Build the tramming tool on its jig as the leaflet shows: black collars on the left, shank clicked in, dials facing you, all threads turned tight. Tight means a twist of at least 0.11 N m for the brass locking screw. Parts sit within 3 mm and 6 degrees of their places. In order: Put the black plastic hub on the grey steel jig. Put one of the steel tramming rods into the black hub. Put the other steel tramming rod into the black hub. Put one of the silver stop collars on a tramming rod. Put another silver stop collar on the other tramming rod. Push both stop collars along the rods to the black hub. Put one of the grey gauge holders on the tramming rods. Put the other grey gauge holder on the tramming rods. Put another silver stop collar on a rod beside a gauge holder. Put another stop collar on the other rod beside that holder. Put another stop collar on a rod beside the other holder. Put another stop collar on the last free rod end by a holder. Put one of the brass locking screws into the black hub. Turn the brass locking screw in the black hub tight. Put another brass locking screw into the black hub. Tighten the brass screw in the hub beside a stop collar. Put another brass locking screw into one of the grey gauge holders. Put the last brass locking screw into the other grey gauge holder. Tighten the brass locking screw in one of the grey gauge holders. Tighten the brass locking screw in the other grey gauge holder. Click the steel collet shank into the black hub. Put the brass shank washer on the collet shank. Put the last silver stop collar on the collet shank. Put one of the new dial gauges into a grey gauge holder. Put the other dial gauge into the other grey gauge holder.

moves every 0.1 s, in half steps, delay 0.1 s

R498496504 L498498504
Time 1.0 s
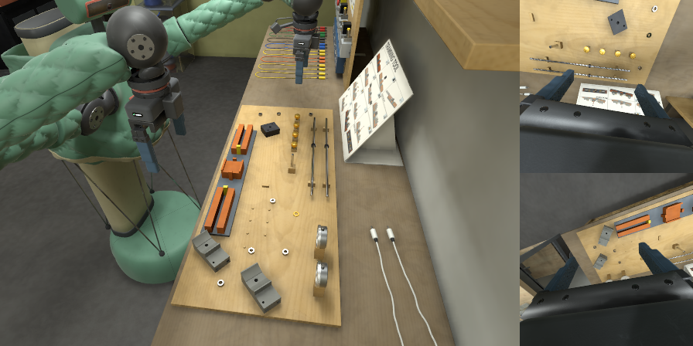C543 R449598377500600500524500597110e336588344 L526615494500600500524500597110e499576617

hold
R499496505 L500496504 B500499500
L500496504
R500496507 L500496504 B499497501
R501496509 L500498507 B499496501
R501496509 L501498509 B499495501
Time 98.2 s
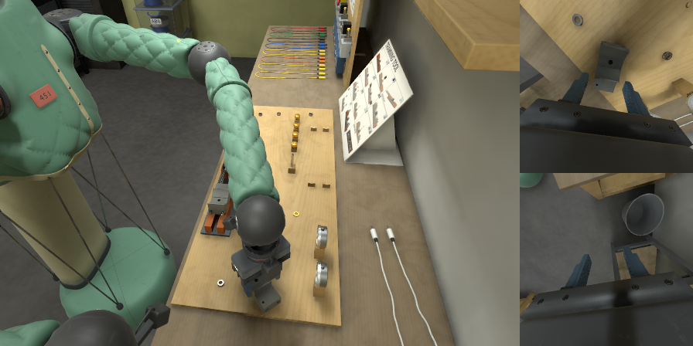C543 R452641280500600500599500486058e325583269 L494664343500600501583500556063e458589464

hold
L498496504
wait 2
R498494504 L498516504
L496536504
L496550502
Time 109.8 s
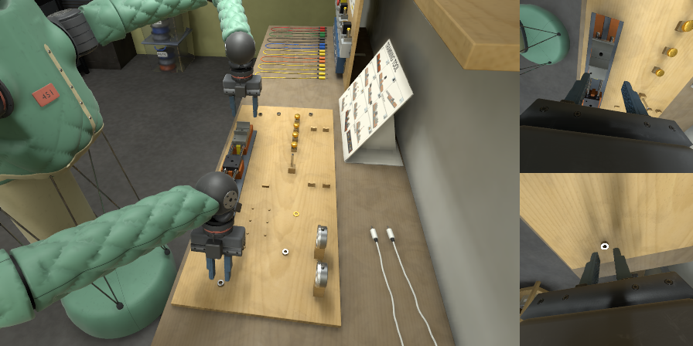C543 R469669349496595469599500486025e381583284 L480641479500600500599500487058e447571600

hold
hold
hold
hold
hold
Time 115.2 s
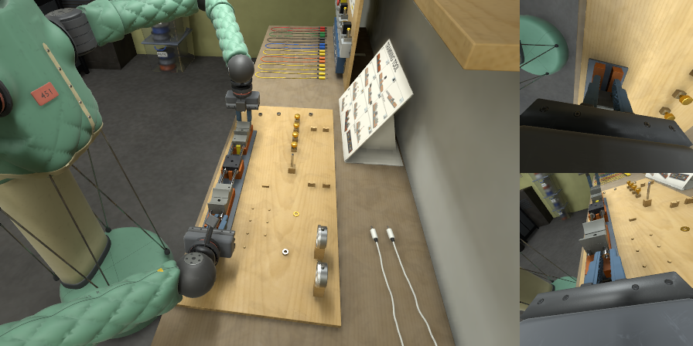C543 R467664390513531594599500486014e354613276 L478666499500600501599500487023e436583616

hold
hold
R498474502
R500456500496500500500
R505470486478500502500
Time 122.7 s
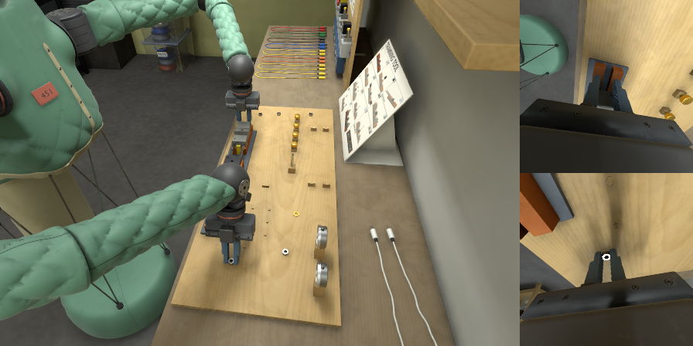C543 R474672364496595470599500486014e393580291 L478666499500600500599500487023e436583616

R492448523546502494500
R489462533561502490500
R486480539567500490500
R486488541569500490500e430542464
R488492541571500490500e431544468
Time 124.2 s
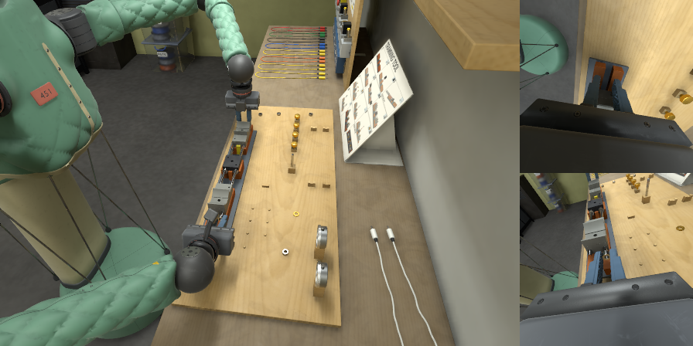C543 R466664389514532594599500486014e354611276 L478666499500600501599500487023e436583616

hold
hold
hold
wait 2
R498496504
hold
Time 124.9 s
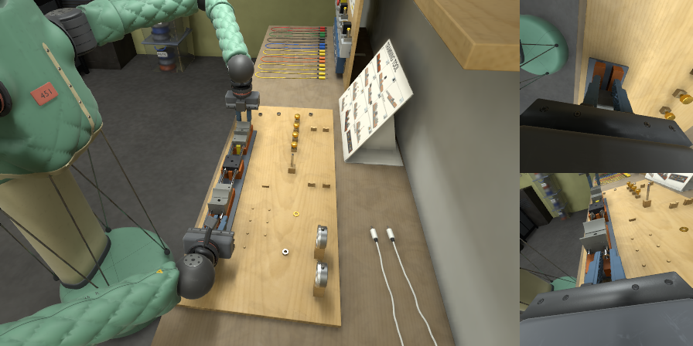C543 R466664390514531594599499486014e354612276 L478666499500600500599500487023e436583616

hold
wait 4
R498498504
R499500508
R499500512
R499498512
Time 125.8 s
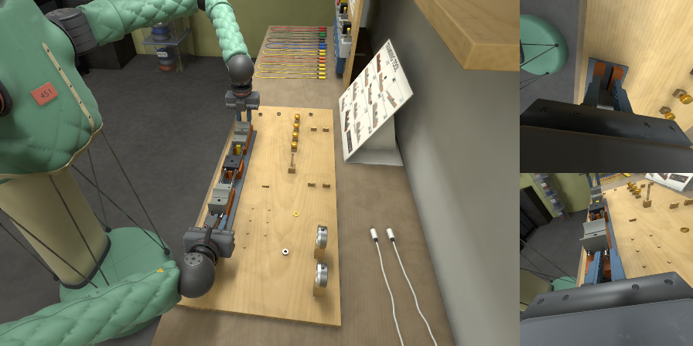C543 R466664391513531594599499486014e355612276 L478666499500600500599500487023e436583616

R499498512
R501496512
R501496514
R499496514
R499498512
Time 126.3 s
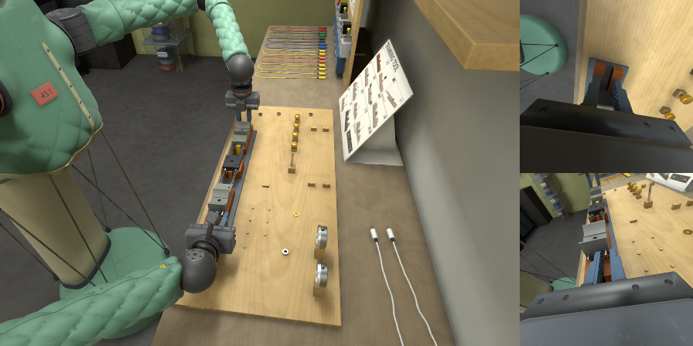C543 R467664394514531594599499486014e356613277 L478666499500600500599500487023e436583616

hold
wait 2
R498498502500500500510
R498498502500500500507
hold
R498496502
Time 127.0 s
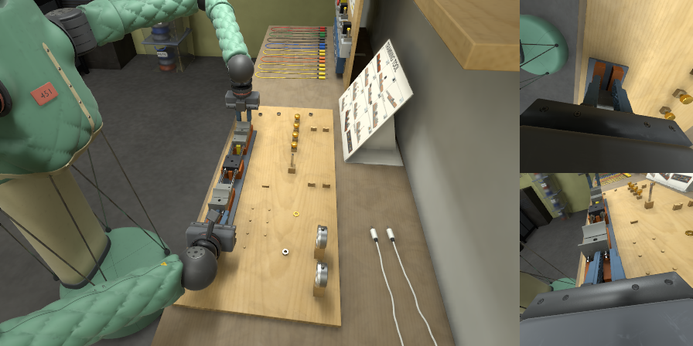C543 R467664394513531594599499486023e357613277 L478666499500600500599500487023e436583616

hold
hold
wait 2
R497480486
R497466470496500500500
R519470462484500503500
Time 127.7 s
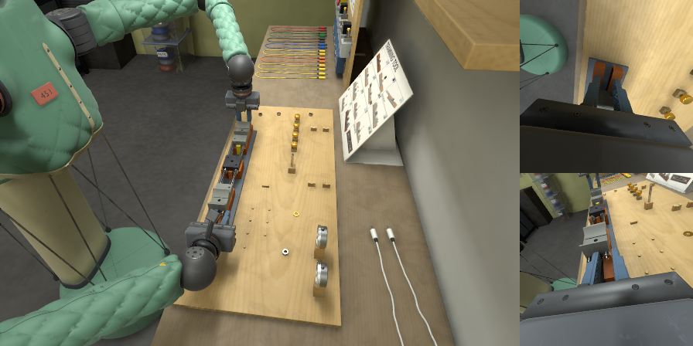C543 R467661391513532594599500486021e355611276 L478666499500600500599500487023e436583616

R543486466468500505500
R560502475452500506500e576448517
R560512479442500507503
R553512483439500510500
R547510482437500510500
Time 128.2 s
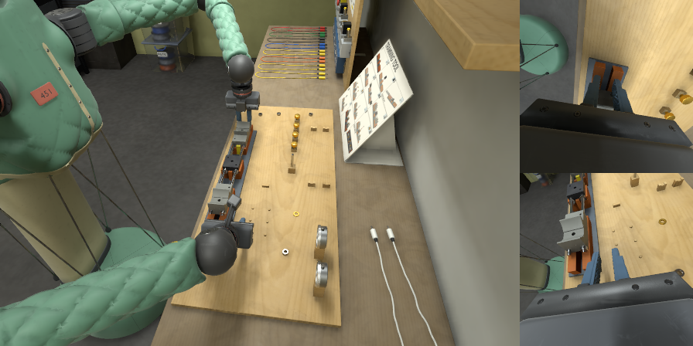C543 R481663384509570570599500486024e369598279 L478666499500600501599500487023e436583616

R540508478434500508500
R536508479436500508500e594436544
R536506479436500508500e601436555
R536506479437500510500e604440563
R540506476435500510500e607444573
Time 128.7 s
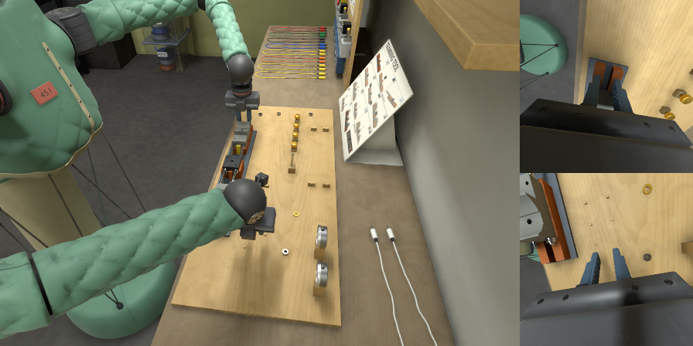C543 R491665378504596529599500486024e390581289 L477666499500600501599500487023e436583616

R544502476435500510500
R552502473435500510500
R560500474438500508500
R554510479452498506500
R543520484466498505500
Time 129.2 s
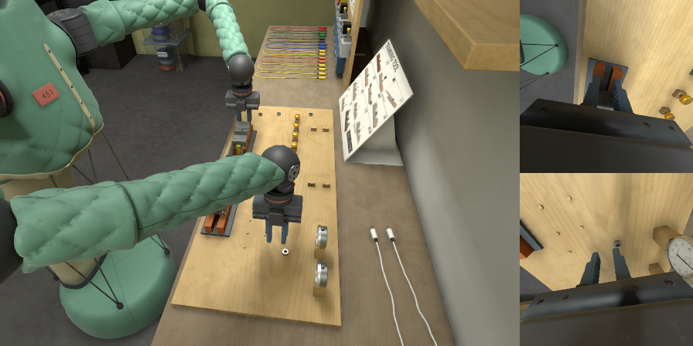C543 R505666372497597477599500486024e413570309 L478666500500600500599500487023e436583616

R523516490
R506506495494500501500
hold
hold
hold
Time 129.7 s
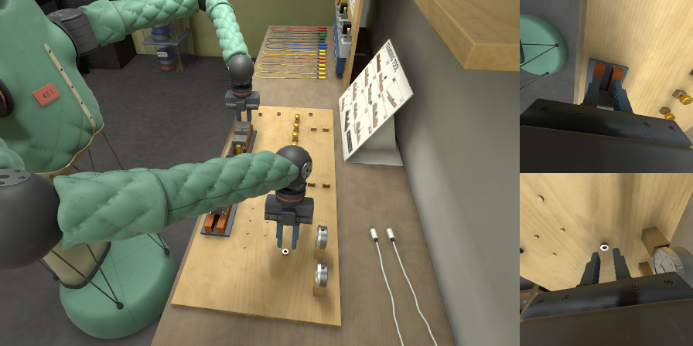C543 R508669370495595469599500486024e417570313 L477666500500600500599500487023e436583616

R498500500
hold
hold
R496498496
R495498494
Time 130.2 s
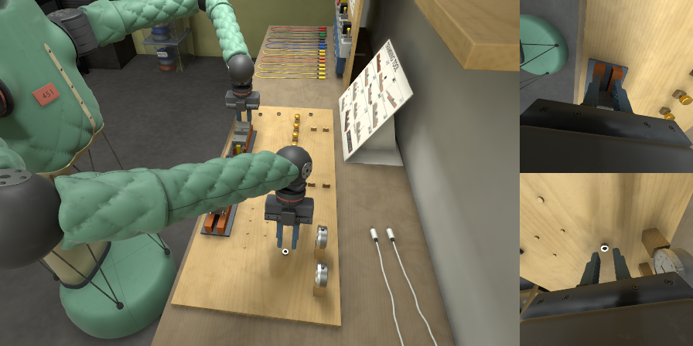C543 R508669370495595469599500486024e417570313 L478666500500600500599500487023e436583616

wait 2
R498498500
hold
R498504500
R496514500
R496524500
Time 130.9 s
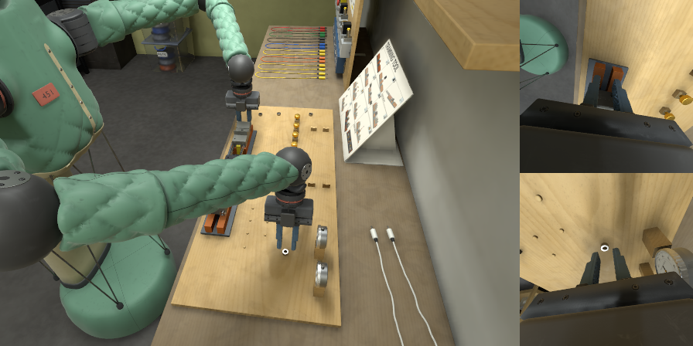C543 R508671370495595469599500486024e417571313 L478666500500600500599500487023e436583616

R496526498
R496520498e515512515
Re513508513
R498500500
hold
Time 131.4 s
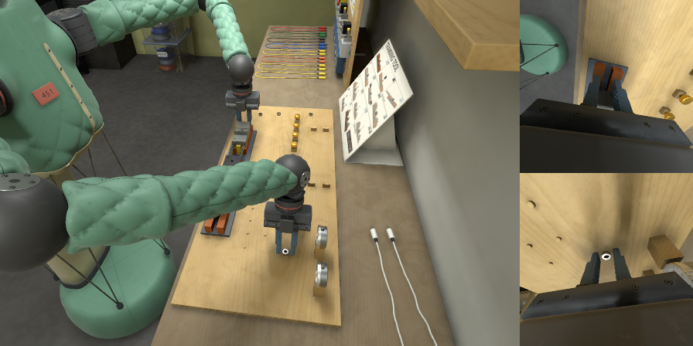C543 R508675370495595469599500486024e418573314 L478666500500600500599500487023e436583616

hold
R498498498500500500482
hold
hold
hold
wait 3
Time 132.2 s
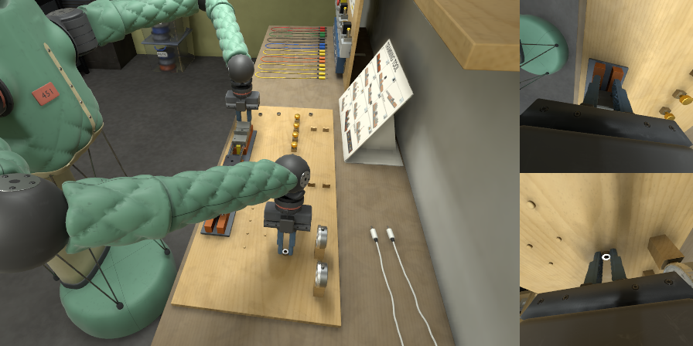C543 R508675370495595469599500486014e418573314 L478666500500600500599500487023e436583616

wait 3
R498474500
R494448501502500500500
R475434508516500497500
R451440516532500495500
R432462522550500493500
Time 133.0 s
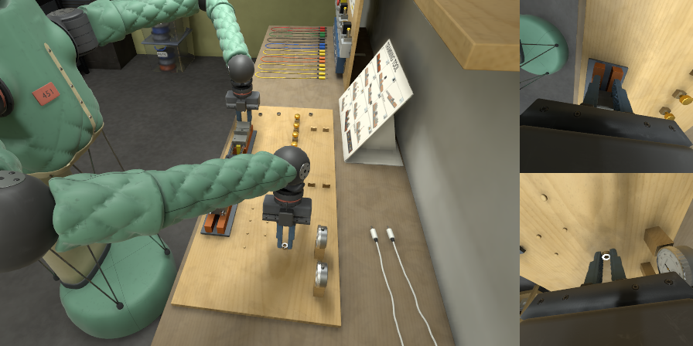C543 R505666371497597476599500486014e411569307 L478666500500600500599500487023e436583616

R422480527562500492500e408542416
R426494527566500492500
R434494528568500492500
R442494529570500492500
R444492529570500492500
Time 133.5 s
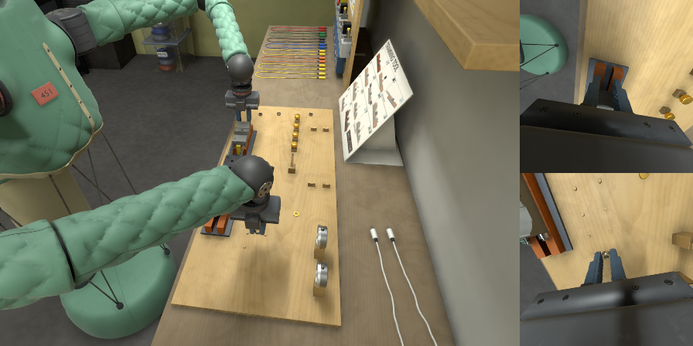C543 R488662378504596528599500486014e385582286 L477666499500600500599500487023e436583616

R442492527569500490500e412572456
R442488525569500490500e416566463
R438488526567500490500
R432490526567500490500
R422492525563500490500
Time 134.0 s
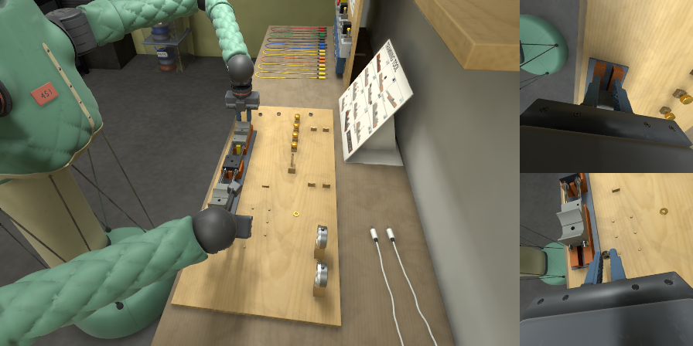C543 R473660385510564576599500487014e360598276 L477666499500600500599500487023e436583616

R420502523558500493500
R438518524542500494500
R464528521526500496500
R487520515512500499500
R495510509
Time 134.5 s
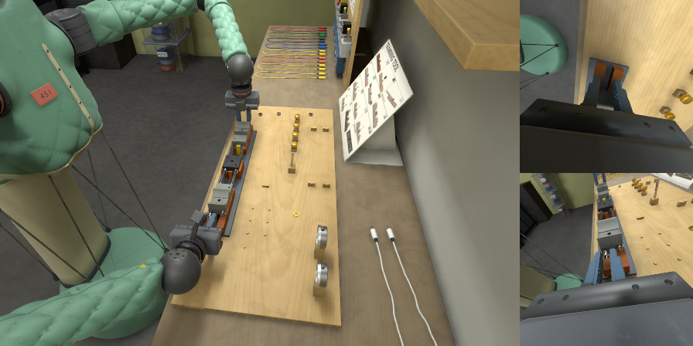C543 R459663390513532594599500487014e349609274 L477666499500600500599500487023e436583616

hold
hold
hold
hold
hold
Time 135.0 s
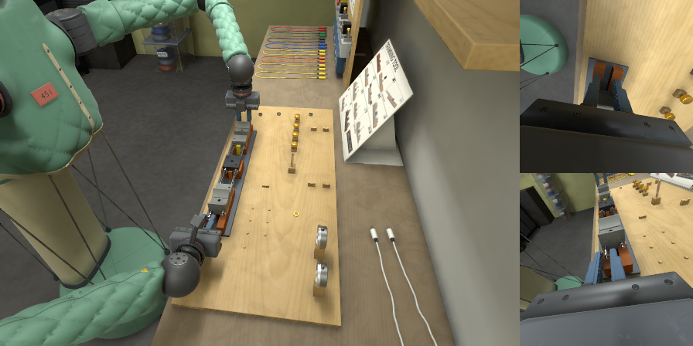C543 R458664390513531594599500486014e349609274 L478666499500600501599500487023e436583616

hold
R498496502
R498494504
hold
R500496504
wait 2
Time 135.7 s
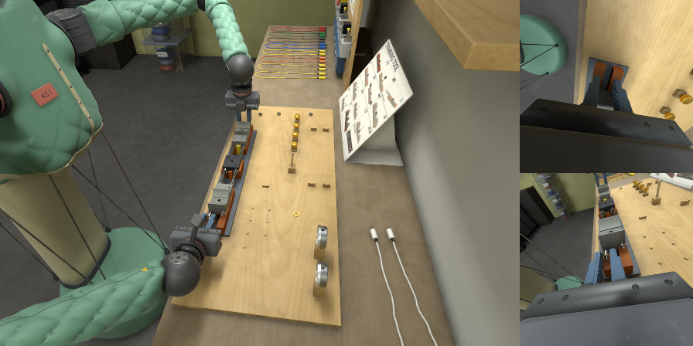C543 R459663391513531594599500486014e349610274 L478666499500600500599500487023e436583616

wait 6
R496498504
R497500508
R497502512
R497500514
R499498514
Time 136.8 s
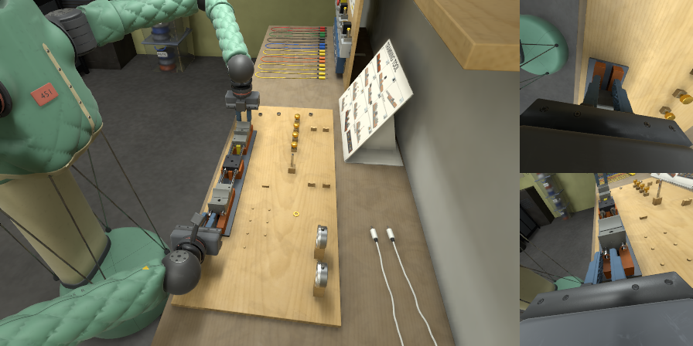C543 R458664393513531594599500487014e350610274 L478666499500600500599500487023e436583616

R499498512
R499498512e521500506
R499496514
R501496512
hold
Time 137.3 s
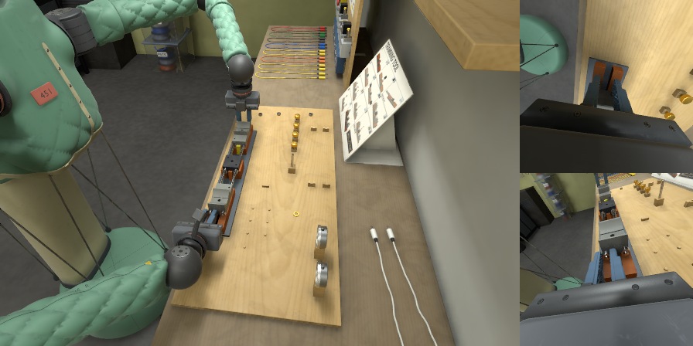C543 R459664396513531594599500486014e352610275 L478666499500600500599500487023e436583616

hold
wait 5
R498496502500500500510
R498496502500500500507
hold
R498498502
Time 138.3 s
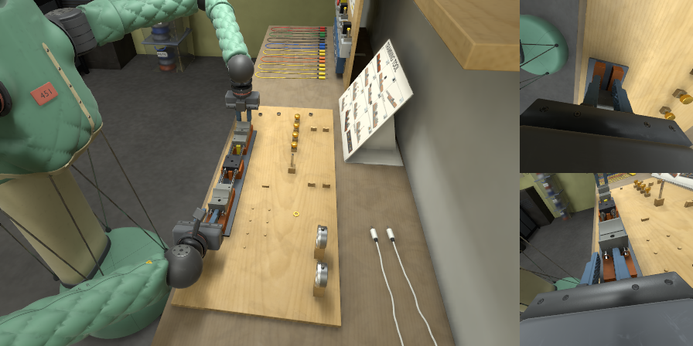C543 R459664396513531594599500486024e352610275 L478666499500600500599500487023e436583616

hold
hold
hold
hold
R495480486 L499478512
R493464470496500500500 L502460524
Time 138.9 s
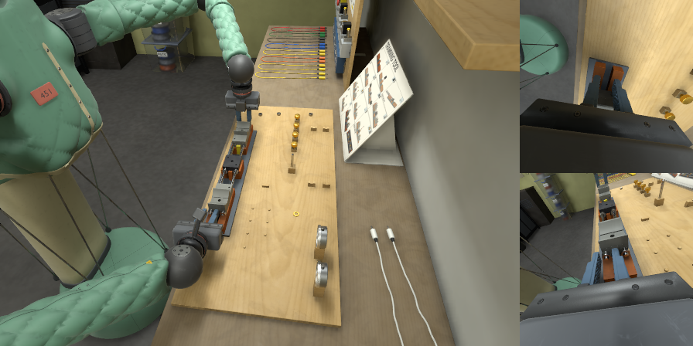C543 R459663395513531594599500487021e351609275 L478665500500600501599500487023e436583616

R499452468480500502500e493472495 L510460541496500500500
R506452479462500505500e512468499 L517478559490500501500
R513460491448498507500e532468503 L529504582478500504500
R516470495440500507500e549462508 L539520601468500505500
R514476495436500508500 L544526611464500505500
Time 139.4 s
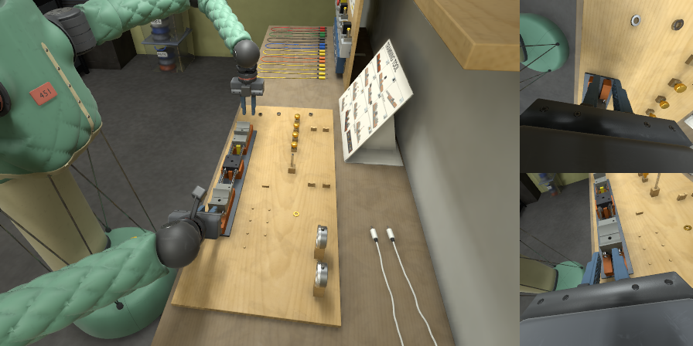C543 R461654389510560579599500487021e353600274 L484662516498599487599500487023e420585631

R511478491434500508500 L544524607466500503500
R509480487434500508500 L533528581476500502500
R507478487436500508500 L519530551488500501500
R509474485437500510500 L508520521
R511472485439500510500e600446543 L501506506498500498500e506498497
